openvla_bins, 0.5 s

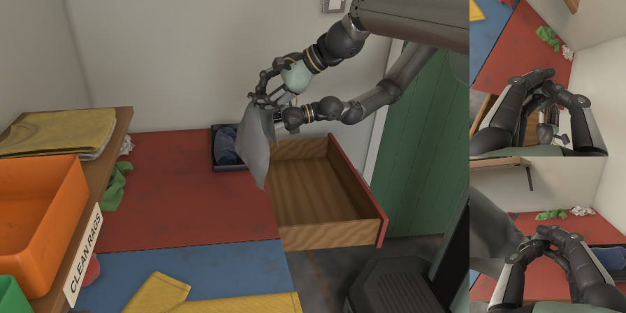R 67 -94 1077, -97 23 4, -10 -54 83, 0, tips 0 -6 145, 23 -8 142, 0 8 149, -23 -2 144. L 58 -144 835, -71 40 57, -28 -91 29, 0, tips 0 2 142, 23 3 143, 0 -14 149, -23 2 143. Base. Camera 1511, -3 -84 -54

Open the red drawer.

125 83 110 127 124 123 0 128 128 128 128 128 128 128 128 128 128 128 128 129 168 131 105 139 154 0 128 128 128 128 128 128 128 128 128 128 128 128 128 128 128
